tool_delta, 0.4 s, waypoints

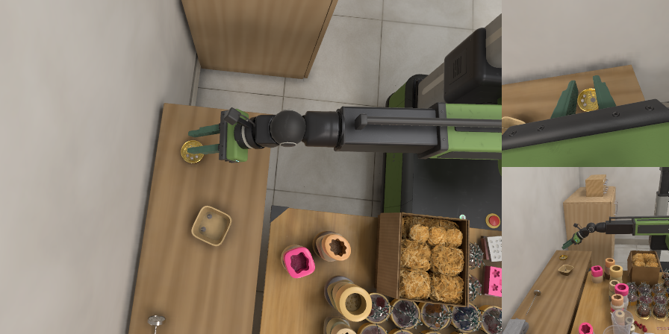R -130 862 205, -82 57 2, 3 0 100, 30. Camera 964, 1 99 17, 100 -1 0

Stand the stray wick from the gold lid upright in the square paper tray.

R467503545500479500500
